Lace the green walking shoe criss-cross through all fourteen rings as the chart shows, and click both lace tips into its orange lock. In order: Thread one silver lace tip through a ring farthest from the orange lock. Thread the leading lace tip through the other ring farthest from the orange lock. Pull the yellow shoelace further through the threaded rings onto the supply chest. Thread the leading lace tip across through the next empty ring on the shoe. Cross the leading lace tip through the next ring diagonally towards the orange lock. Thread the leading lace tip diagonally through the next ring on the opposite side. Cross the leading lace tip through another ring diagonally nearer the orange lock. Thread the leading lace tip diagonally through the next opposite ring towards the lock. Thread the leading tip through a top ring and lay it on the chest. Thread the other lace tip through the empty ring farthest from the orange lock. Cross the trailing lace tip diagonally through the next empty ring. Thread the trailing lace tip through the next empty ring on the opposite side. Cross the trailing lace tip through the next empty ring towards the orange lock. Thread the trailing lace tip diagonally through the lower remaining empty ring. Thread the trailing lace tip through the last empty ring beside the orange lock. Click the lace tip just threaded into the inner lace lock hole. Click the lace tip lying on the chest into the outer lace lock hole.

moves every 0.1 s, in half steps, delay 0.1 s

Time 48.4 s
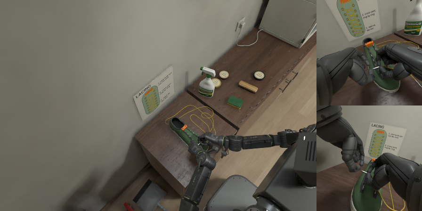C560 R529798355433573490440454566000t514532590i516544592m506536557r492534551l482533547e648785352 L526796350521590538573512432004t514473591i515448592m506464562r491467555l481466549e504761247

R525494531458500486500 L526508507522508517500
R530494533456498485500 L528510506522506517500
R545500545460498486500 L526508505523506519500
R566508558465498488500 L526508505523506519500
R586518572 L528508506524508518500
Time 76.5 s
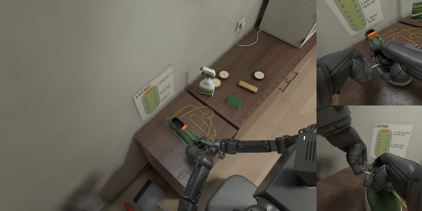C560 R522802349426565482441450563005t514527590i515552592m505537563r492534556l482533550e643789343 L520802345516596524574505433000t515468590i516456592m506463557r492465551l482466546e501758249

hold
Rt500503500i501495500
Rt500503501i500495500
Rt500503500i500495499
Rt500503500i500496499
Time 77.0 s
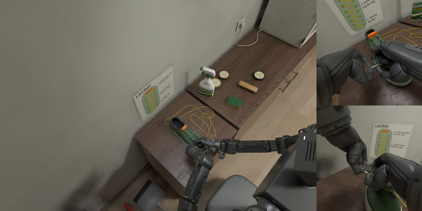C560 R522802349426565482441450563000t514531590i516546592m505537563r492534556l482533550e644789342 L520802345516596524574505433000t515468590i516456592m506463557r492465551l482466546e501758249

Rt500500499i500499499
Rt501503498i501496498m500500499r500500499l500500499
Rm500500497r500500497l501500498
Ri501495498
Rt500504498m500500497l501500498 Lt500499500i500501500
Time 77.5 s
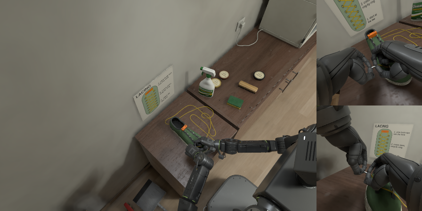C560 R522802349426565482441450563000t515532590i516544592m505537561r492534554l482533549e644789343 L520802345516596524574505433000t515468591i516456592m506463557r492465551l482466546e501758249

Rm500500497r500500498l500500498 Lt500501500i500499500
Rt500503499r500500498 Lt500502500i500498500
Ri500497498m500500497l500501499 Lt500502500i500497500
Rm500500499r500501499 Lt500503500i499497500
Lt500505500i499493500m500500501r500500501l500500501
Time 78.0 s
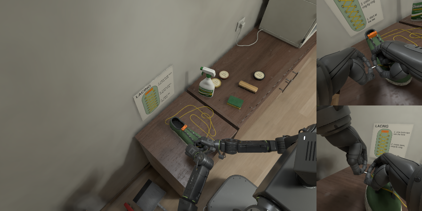C560 R522802349426565482441450563000t514532591i516544592m506537557r492534551l482533546e644789342 L520802345516596524574505433000t515470591i516454592m506463557r492465551l482466546e501758249

Lt500503500m500500503r500500502l500501502
Lm500500502r500501503
Li500499500m499500504l501501502
Lr500501502l501501502
Lr500500502l500500501
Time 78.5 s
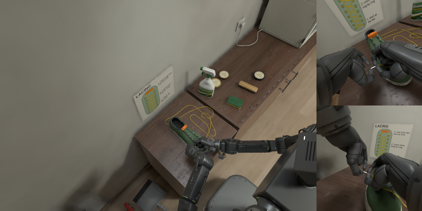C560 R522802349426565482441450563000t514532591i516544592m506537557r492534551l482534546e644789342 L520802346516596524574505433005t515473591i515448592m505463560r492466554l482467548e501758249

Ll500500501
Lm500500501l500500501
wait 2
L496488491
R502496499 L491476482504502499500
R503480503505500502500 L493472477509508494500
R506458504511500506500 L498474479516514492500
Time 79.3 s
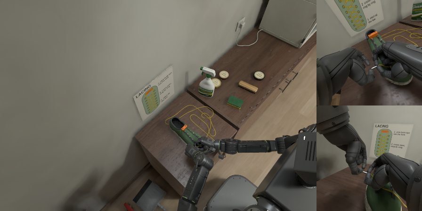C560 R522802349426565482441450563000t514532591i516544592m506537557r492534551l482534546e644789343 L519801344516596525574505433005t515473591i515448592m505464562r492466555l482467550e501757247

R507432508517500511500 L503480481519516488500
R508412510518498514500 L507482484521518488500
R506392510520498518500 L509484484523518487500
R503378507521496522500 L509484486523518487500
R500368504520494524500e486486546 L509484486523518487500
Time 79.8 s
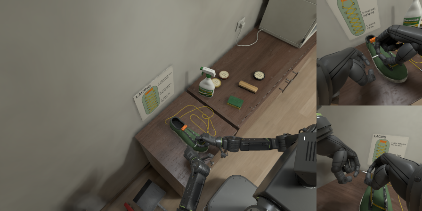C560 R523787351421561489445439557000t514532591i516544592m506537557r492534551l482534546e644788347 L520796341527590535566509426005t515473591i515448592m505464562r492466555l482467550e500753235

R499360503521492526500i501496498 L509486484523518487500
R498358501519490527500 L508484486523518487500
R498356501520490529500l500500499 L508484486523516487500
R496356501520490529500r499501499 L508484486521516488500
R496354501520490529500e456466564 L509486484521516488500
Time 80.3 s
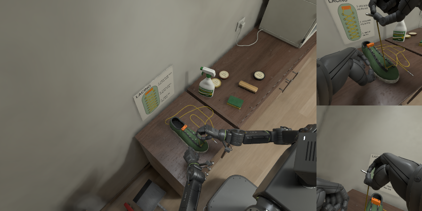C560 R522758351412548492454423543000t515532591i516543592m506537557r492534551l482534546e639784358 L522793339540580544558515420005t515473591i515448592m505464562r492466555l482467550e500749228

R496354501519490527500 L508488486520516490500
R496356501519490527500l500500501 L506490489518514491500
R497356503519490527500r500500501 L506492493512510493500
R497356503520490529500
R499356503520490529500
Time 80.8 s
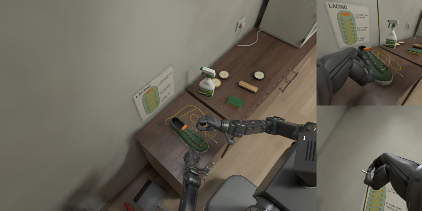C560 R520732352406534492466411531000t515532591i516543592m506537557r491535550l482534546e631777368 L523791336549572548552520417005t515473591i515448592m505464562r492466555l482467550e500747224

R498354501519490527500e444432560
R498354501518490525500e442422561
R497354499518492523500e441414557
R497354499514494520500
R499352496511496517500
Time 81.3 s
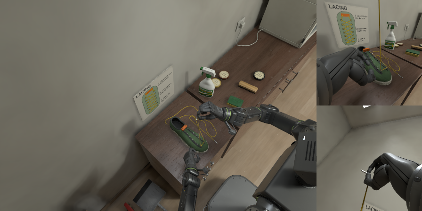C560 R519699352402517489482403515000t515532591i516543592m506537557r491535551l482534546e617759383 L523791336550571549551521417005t515473591i515448592m505464562r492466555l482467550e500746224

R500352496509498512500
R500352494506500509500
R501352491504502505500e448378531
R501352491501504504500e451370523
R501352491501506502500t500504498e456366515
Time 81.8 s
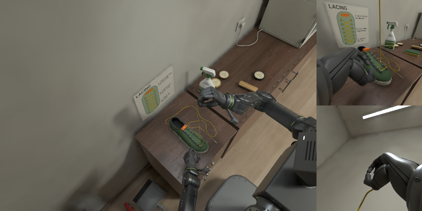C560 R518670351401511488488401510000t515532591i517542591m506537557r491535551l482534546e605736390 L523791336550571549551521417005t515473591i515448592m505464562r492466555l482467550e500746224

R501352491500506500500r500500499
R501352491t500505498i500497498l500500499
R501352491500504500500t501505498m500500499r500500498
R501352491501504502500i501496498m500500498l500501498
R499354492501506502500
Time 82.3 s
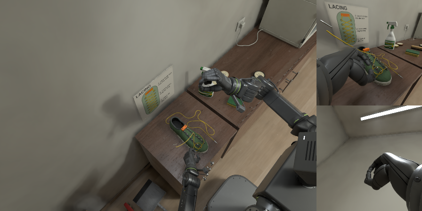C560 R517640350401511491488401510000t514533590i516542591m506537556r491535550l482534545e599709390 L523791336550571549551521417005t515473591i515448592m505464562r492466555l482467550e500746224

R499354492501506502500t501503499i501498499m500500499e489372466
R499354492500506500500i500498499m500500501r500500501l501500501e495374459
R502358493500506500500
R502364493i500498499m500500502
R502376493501504502500t501502498r500500501
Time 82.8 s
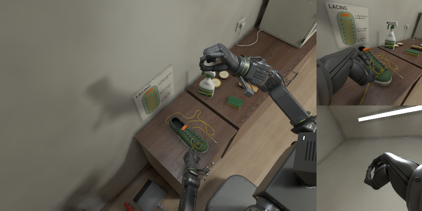C560 R516613348401511494488401509000t514533591i517542591m506537556r491535550l482534545e597689384 L523791336550571549551521417005t515473591i515448592m505464562r492466555l482467550e500746224

R500388496501504502500t500502498
R501400497501504502500i500499498l500499501
R501408497501504502500i500499499
R501416497501504502500
R501422497
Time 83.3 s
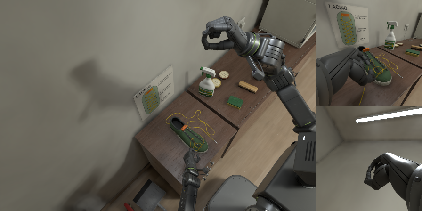C560 R515591347401511496488401509000t514533590i517542591m506537557r492535551l482534546e597670372 L523791336550571549551521417005t515473591i515448592m505464562r492466555l482467550e500746224

R500430500499504503500
R502440499
R502458499
hold
hold
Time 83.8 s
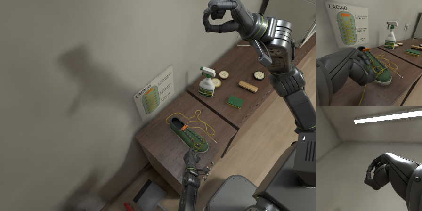C560 R515577346401511498489401509000t514533590i517542591m506537557r492535551l482533546e597660359 L523791336550571549551521417005t515473591i515448592m505464562r492466555l482467550e500746224

R503498503500502500500
hold
hold
hold
Ri500498499
R506498500
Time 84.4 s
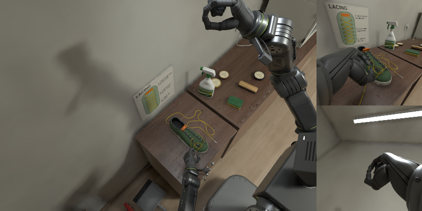C560 R514576346401511499489401509000t514533590i517542591m506537557r492535551l482533546e597659358 L523791336550571549551521417005t515473591i515448592m505464562r492466555l482467550e500746224

R507498502
hold
R507498502
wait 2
R510518505497500499500t501501499i500500499m500500501
R513540512496500495500t501498500i500504500m500500503r500500502l500500501e509528550
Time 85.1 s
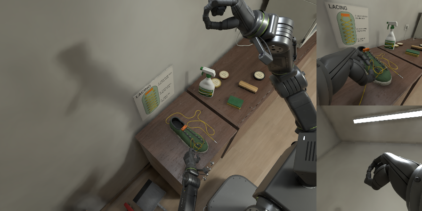C560 R515576347401511499489401509000t514533590i517542591m506537557r492535551l482533546e597659358 L523791336550571549551521417005t515473591i515448592m505464562r492466555l482467550e500746224

R520576524492500490500t500493500i499510501m500500505r500499504l501499502e515548582
R526602535488502485500t500492501i499510501l501499503
R529624540485502482500t500494501i498507501
R531632541484502481500r500500501
R531636540484500481500t500500499r500500501l500500501
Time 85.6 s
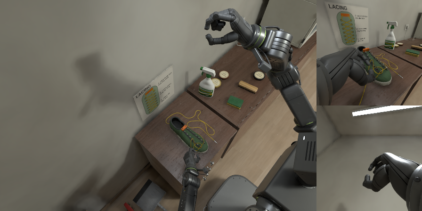C560 R518594352402518499482403517007t515526591i515553592m506537562r492534555l482532549e600668373 L523791336550571549551521417005t515473591i515448592m505464562r492466555l482467550e500746224

R531638540483500479500t500501500e537584578
R531638540485500478500e540582570
R529638540485500478500e546580563
R529636542485500478500
R529638540483502479500
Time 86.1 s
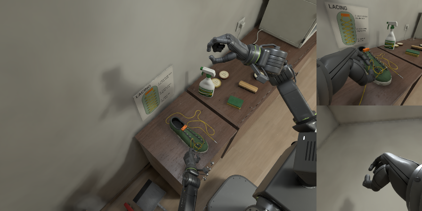C560 R524624361405531497469409529006t515526591i515553592m506537562r492534555l482532550e609689391 L523791336550571549551521417005t515473591i515448592m505464562r492466555l482467550e500746224

R529636540483502479500
R529638540483502479500
R529636540485502478500
R528636538485502478500e567576529
R527636537485502478500
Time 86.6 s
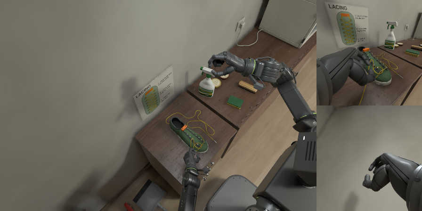C560 R529650369409542494459417538006t515526591i515553592m506537562r492534555l482532550e618703397 L523791336550571549551521417005t515473591i515448592m505464562r492466555l482467550e500746224

R526638535486502475500
R528638532486504475500
R527638530488504475500
R524638529488506475500
R523638525489506472500e566544500
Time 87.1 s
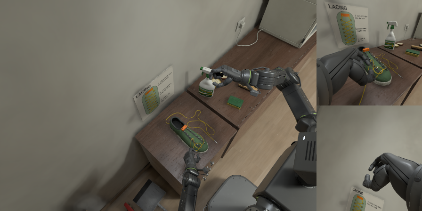C560 R535681376418556491447430548006t515526591i515553592m506537562r492534555l482532550e634720401 L523791336550571549551521417005t515473591i515448592m505464562r492466555l482467550e499746224

R522640524491508471500
R521640522493508471500
R521640520492510469500
R521640520492510469500
R521640520492510469500
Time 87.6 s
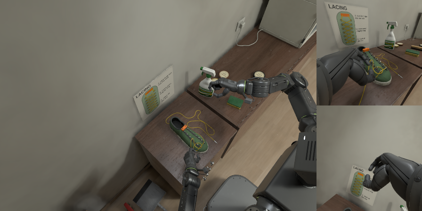C560 R539707381428569492439443555006t515526591i515553592m506537562r492534555l482532550e644727400 L523791336550571549551521417005t515473591i515448592m505464562r492466555l482467550e500746224

R523640519493508471500
R523640519493508471500e536528488
R521640520493508471500e532526489
R521642520493510471500
R521642520493510471500
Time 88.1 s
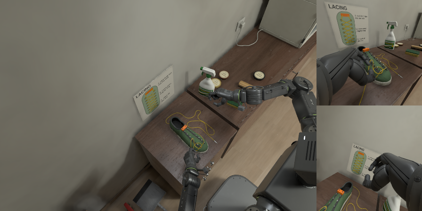C560 R544739385445583491432461562006t515526591i515553592m506537562r492534555l482532550e653735397 L523791336550571549551521417005t515473591i515448592m505464562r492466555l482467550e500746224

R521640520493510471500
R521634520493510471500
R517612517492508475500
R513586512495506481500
R509552507
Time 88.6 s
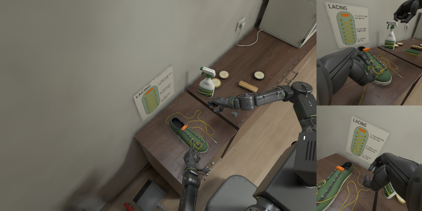C560 R548765389460591489431477568006t515526591i515553592m506537562r492534555l482532550e655741395 L523791336550571549551521417005t515473591i515448592m505464562r492466555l482467550e499746224

hold
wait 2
R501500497
hold
L497490493
L487474484
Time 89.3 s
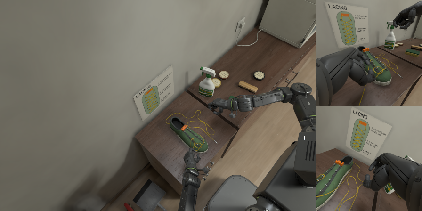C560 R548768390462592489430479569006t515526591i515553592m506537562r492534555l482532550e655742394 L523791336550571549551521417005t515473591i515448592m505464562r492466555l482467550e499746224

R502488499 L471450470501498502500
R504470500 L455424457502498506500
R502452489496500500500 L441412454505492513500
R495444465490498502500e483482511 L435416459509486524500
R481462434483494507500e468498506 L435426472513482534500
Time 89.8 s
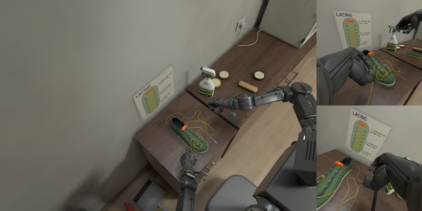C560 R548764389462592488431480569006t515526591i515553592m506537562r492534555l482532550e654740395 L515779330546573551552524418005t515473591i515448592m505464562r492466555l482467550e499734215

R469494409478490511500 L436440480513478540500
R458526392473488513500 L435448487512476542500
R452544383472488515500 L430452491510474543500
R451550380474488515500 L424456491503472540500
R451552380477488513500 L417460492492468535500
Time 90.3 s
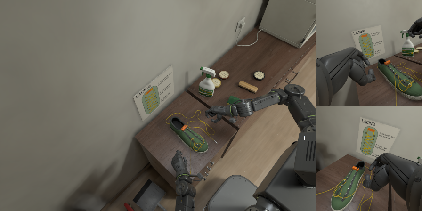C560 R540765370456585471427485567006t515526591i515553592m506537562r492534555l482532550e645749393 L500767327516577562555545429005t515473591i515448592m505464562r492466555l482467550e501732209

R452554377481490512500e438576458 L413466491481466529500
R452552377485490510500 L414472493475464523500e482488524
R452552377488490509500 L422480494472468515500
R450552378492492507500 L438486496475474512500
R450552378496492506500 L458490497481482507500
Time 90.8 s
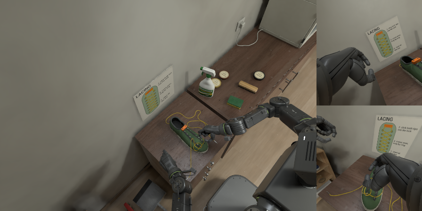C560 R529776345453578458423488563006t515526591i515553592m506537562r492534555l482532550e631764383 L482762326489585552561547436005t515473591i515448592m505464562r492466555l482467550e499730213

R452552377500494504500e427560423 L480494497489490504500
R455558385502496499500e429550423
R457566395504500494500e432544419
R461576412506506489500e438538419
R469586431509512484500e445532420
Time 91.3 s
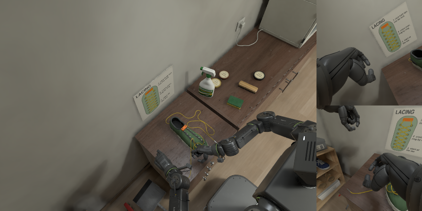C560 R519788322455578457422488561006t515526591i515553592m506537562r492534555l482532550e617775367 L477761325484588545564544437005t515473591i515448592m505464562r492466555l482467550e498730215

R473590448511516479500
R480588465512518476500
R483586474511520474500
R486582480511520474500
R488576481512518476500e460506443
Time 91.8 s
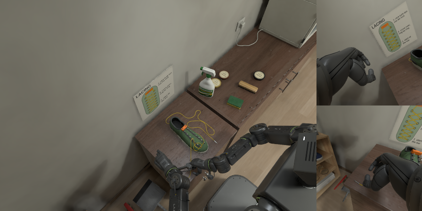C560 R514804313462586466427494568006t515526591i515553592m506537562r492534555l482532550e610778355 L477761325484588545564544437005t515473591i515448592m505464562r492466555l482467550e498730215

R490566485511516479500e463500450
R494548490507512484500e471498464
R498526494
R501510497503504497500
hold
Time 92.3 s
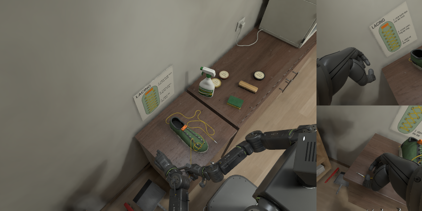C560 R511817311471592475434500575006t515526591i515553592m506537562r492534555l482532550e604779346 L477761325484588545564544437005t515473591i515448592m505464562r492466555l482467550e498730215

hold
hold
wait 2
R500500500
hold
hold
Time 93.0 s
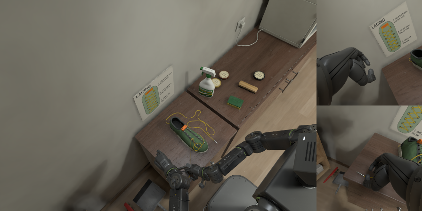C560 R511818311472593476434500575006t515526591i515553592m506537562r492534555l482532550e603779346 L477761325484588545564544437005t515473591i515448592m505464562r492466555l482467550e498730215

R500498500
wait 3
R499508496500504500500
R493516492500506500500e483494489
R491526488500508500500e479492489
R492528490500506500500e477490492
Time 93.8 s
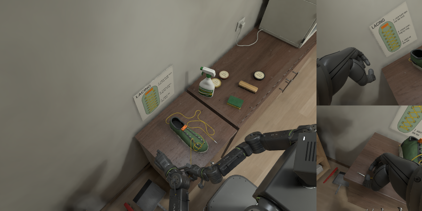C560 R510819310471593476435500576006t515526591i515553592m506537562r492534555l482532550e602779345 L477761325484588545564544437005t515473591i515448592m505464562r492466555l482467550e498730215

R495526493e481490497
R497522499e485490500
R500516500e490494502
hold
hold
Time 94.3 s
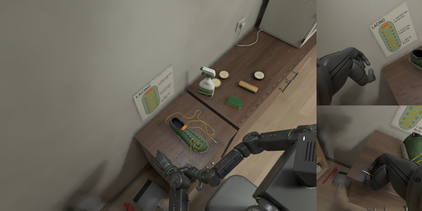C560 R509824309471593477437500578006t515526591i515553592m506537562r492534555l482532550e599777344 L477761325484588545564544437005t515473591i515448592m505464562r492466555l482467550e498730215

Rt500502500i500497500
Rt500504500i501495500
hold
Ri501495500
Rt499502500i500495500
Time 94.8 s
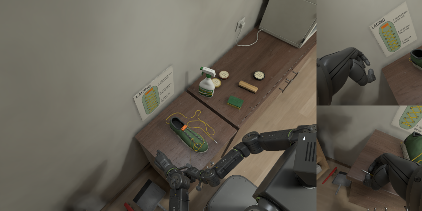C560 R509825309471593477437500578000t515530590i516548592m506537562r492534555l482532550e599777344 L477761325484588545564544437005t515473591i515448592m505464562r492466555l482467550e498730215

Rt499502500i500495500
Rt499503500i500496500
Rt500504500
Rt500500499i500499499
Rt500502498i501496497m500500499r500500499l500501499
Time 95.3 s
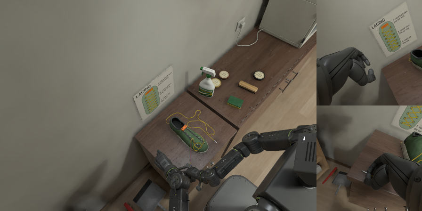C560 R509824309471593477437500578000t515532591i516544592m506537562r492534555l482532550e599777344 L477761325484588545564544437005t515473591i515448592m505464562r492466555l482467550e498730215

R503498501t500503498m500500497r500500497l501500498
R503488501e494494507
R504474500t500502499i500498499m500500497l500500498e490488513
R502460499m500500497r500500498e483480522
R504454499e483480522
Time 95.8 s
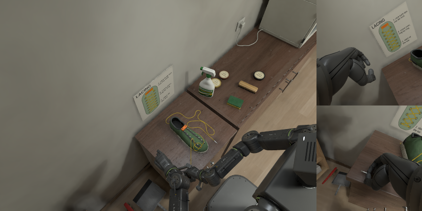C560 R509822309471593477437500578000t515531590i516544591m506537558r492534552l482533547e598776346 L477761325484588545564544437005t515473591i515448592m505464562r492466555l482467550e498730215

R502464499r500501498l500501499
hold
R502490499
hold
hold
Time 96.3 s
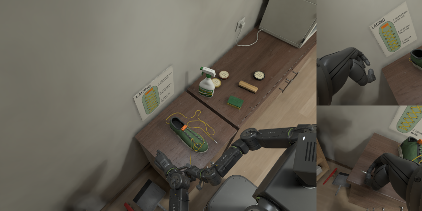C560 R509817309471593477437500578000t515531590i516543591m506537557r492535551l482534546e596774348 L477761325484588545564544437005t515473591i515448592m505464562r492466555l482467550e498730215

hold
R507482512497496503500
R509462524495488509500
R516432545491478514500
R520408563489470521500e546472607
R525390574486464525500e556458622
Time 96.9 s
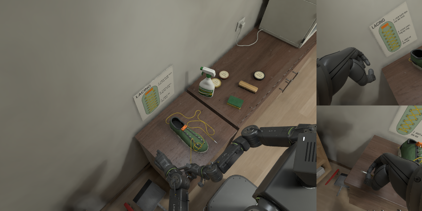C560 R510811313468590472432499573000t515531590i516543591m506537557r492535551l482534546e601772358 L477761325484588545564544437005t515473591i515448592m505464562r492466555l482467550e498730215

R526380578488460529500t501503499e563446623
R526376578490460530500i501497499l500500499e566438614
R526372578493464533500m500500499r500500499e569434604
R525370576499468537500t501504498i501496498r500500498e568434592
R525370574503474542500m500500498r500501498l500501499e567436579
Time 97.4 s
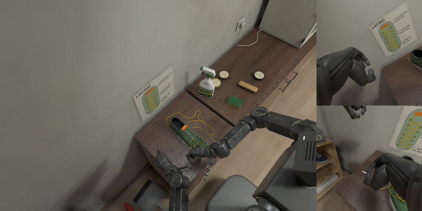C560 R514787328460581457417488554000t515531590i517543592m506537556r492535550l482534546e614761380 L477761325484588545564544437005t515473591i515448592m505464562r492466555l482467550e498730215

R523372569509480546500t500505498
R521376565514484546500l500501499
R520380561516488547500
R518382557519492548500
R516382552519494548500
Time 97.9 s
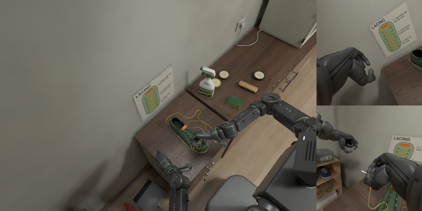C560 R518761342443570457419459541000t515532590i516543592m506537555r492536549l481535544e627752390 L477761325484588545564544437005t515473591i515448592m505464562r492466555l482467550e498730215

R515380544521496548500 L504500500
R514374535521498548500e527480513 L517508504501504497500
R513370527521500548500e514484509 L535520508502508493500
R511364517523502549500e502488506 L563538514503516486500
R510360509523504549500e488494503 L588556521505522479500
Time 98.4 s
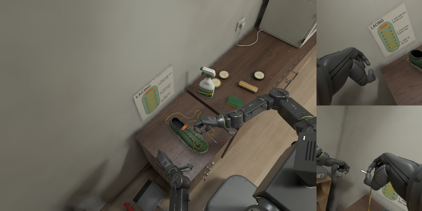C560 R520736350423554465436430531000t515532590i516543592m506537555r492536549l481535544e632748393 L480763326487588546563543436005t515473591i515448592m505464562r492466555l482467550e498731215

R510356503523506547500e477494501 L603566526506526476500
R509354496523508547500e465494499 L612572529507528474500
R508354493523508547500e456490498 L614574528507530474500
R509354490523510547500e449486496 L616576528508530471500
R509352490523508547500e445482496 L614574528508530471500
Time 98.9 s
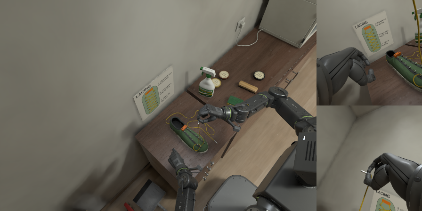C560 R521707350408533476463409519000t515532590i516543592m506537555r492536549l481535544e626745394 L502777331511586550557535426005t515473591i515448592m505464562r492466555l482467550e499740219

R507354491522508545500e442476495 L609572526507528474500
R506364493518508540500e442468495 L592558522505524479500
R504374494515506533500 L571544517504518483500
R502388495509504524500 L545526510
R502400495507502517500
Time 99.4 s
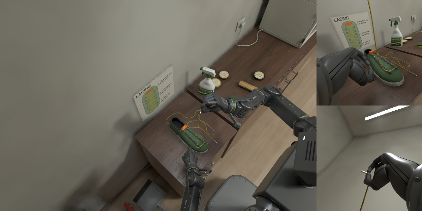C560 R521679349402510484489401507000t515532590i516543592m506537555r492536549l481535544e615737394 L521789336532581549549530418005t515473591i515448592m505464562r492466555l482467550e501749223

R502414495t501504498
R500424496t500503498
R500430496m500500501r500499501l501499501 L504500499
R499434498m500500502e490440508
R501440497t500505498
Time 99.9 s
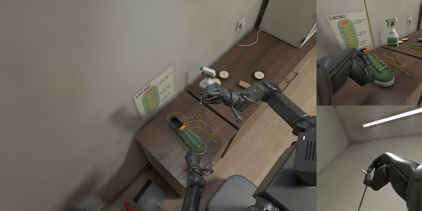C560 R520664348401505485494400505000t515530591i517542591m506537555r492536549l482535544e611729395 L523790336534580549549530418005t515473591i515448592m505464562r492466555l482467550e502750224

R502446499
R502464499t500505498i500497499m500500499
R502480499l500500499
Rm500500498r500501499l500501499
hold
